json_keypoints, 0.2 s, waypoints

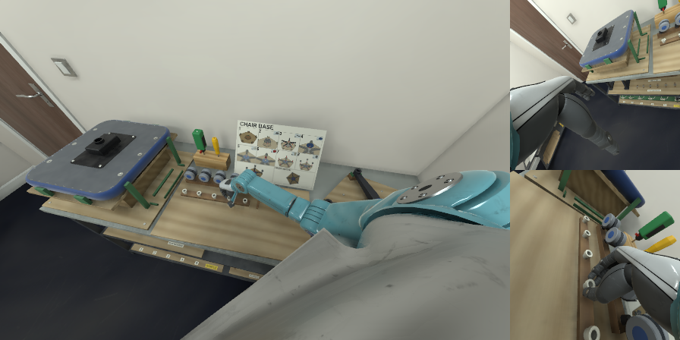R 523 -188 47, 1 0 -100, 97 25 0, 16, tips 15 29 125, 21 62 126, 4 58 126. L 366 422 349, 0 0 -100, -100 0 0, 96, tips 15 12 123, 21 -106 124, 4 -106 125. Base. Head -34 48. Camera 95 -44 720, 55 -37 -74, -56 -83 0
{"right": {"points": [522.2, -188.1, 166.8, 505.4, -192.8, 46.7, 540.4, -183.7, 46.9], "thumb": [15.4, 29.2, 124.8], "index": [21.0, 62.2, 125.6], "middle": [3.9, 58.3, 125.5]}, "left": {"points": [366.3, 421.7, 468.8, 308.3, 421.7, 348.8, 424.3, 421.7, 348.8], "thumb": [15.2, 12.0, 123.1], "index": [21.2, -105.7, 124.2], "middle": [4.1, -106.2, 125.3]}, "base": [0.0, 0.0, 0.000], "head": [-0.595, 0.838]}

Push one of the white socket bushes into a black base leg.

{"right": {"points": [522.2, -188.1, 166.7, 513.2, -190.8, 46.7, 532.5, -185.7, 46.7], "thumb": [15.9, 42.5, 121.3], "index": [21.0, 54.9, 124.2], "middle": [4.0, 59.3, 124.4]}, "head": [-0.593, 0.838]}
